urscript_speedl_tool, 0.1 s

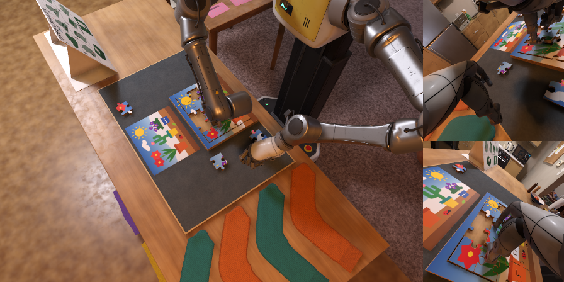R -1 1007 670, -6 100 -1, -54 -3 84, 26, tips 15 22 122, 17 79 124, 7 49 68, -11 46 60. L 155 975 473, 0 100 0, 98 0 19, 30, tips 15 -19 122, 16 -83 124, 7 -47 80, -11 -43 71. Base. Camera 1896, 0 87 49, 100 0 0

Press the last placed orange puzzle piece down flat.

speedl(in_tool([0.000, 0.000, 0.000, 0.00, 0.00, 0.00]), a=5) # right
rq_move(229) # right
set_thumb([0.000, 0.000, 0.000]) # right
set_index([0.000, 0.000, 0.000]) # right
set_middle([0.000, 0.000, 0.000]) # right
set_ring([0.000, 0.000, 0.000]) # right
speedl(in_tool([0.000, 0.000, 0.000, 0.00, 0.00, 0.00]), a=5) # left
rq_move(182) # left
set_thumb([0.000, 0.000, 0.000]) # left
set_index([0.000, 0.000, 0.000]) # left
set_middle([0.000, 0.000, 0.000]) # left
set_ring([0.000, 0.000, 0.000]) # left
set_base([0.000, 0.000, 0.00])
